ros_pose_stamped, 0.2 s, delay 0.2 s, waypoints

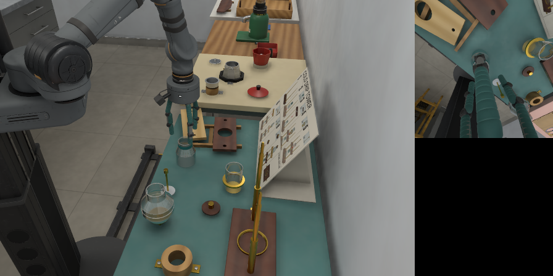R 431 74 877, 0 0 -100, 94 -35 0, 80. Base. Camera 308 -861 1564, 16 78 -60, 98 -21 0
pose: {position: {x: 0.4310, y: 0.0740, z: 0.8768}, orientation: {x: 0.823, y: 0.568, z: -0.002, w: 0.001}}
gripper: {position: 0.0800}
base: {forward: 0.0000, left: 0.0000, turn_left: 0.000}

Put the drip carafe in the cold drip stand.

pose: {position: {x: 0.4292, y: 0.0804, z: 0.8701}, orientation: {x: 0.823, y: 0.568, z: -0.001, w: 0.001}}
base: {forward: -0.0001, left: -0.0002, turn_left: 0.000}
